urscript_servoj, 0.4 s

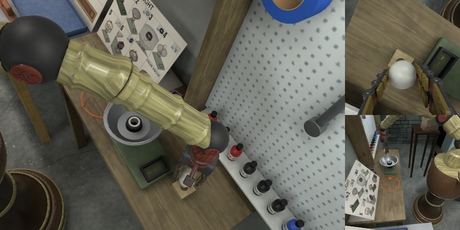R joints 17 55 16 56 0 53 -70, 770 -227 1014, 0 0 -100, -80 60 0, 55. Torso joints 418. Base. Camera 514 -492 1896, 25 47 -85, 96 -22 15
servoj([0.2988, 0.9628, 0.2773, 0.9691, -0.0001, 0.9263, -1.2275])
rq_move(148)
set_torso([0.418])
set_base([0.000, 0.000, 0.0000])

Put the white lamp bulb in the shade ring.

servoj([0.2519, 0.7541, 0.3194, 1.1414, -0.0027, 0.9207, -1.6896])
rq_move(159)
set_base([0.000, 0.000, -0.0001])
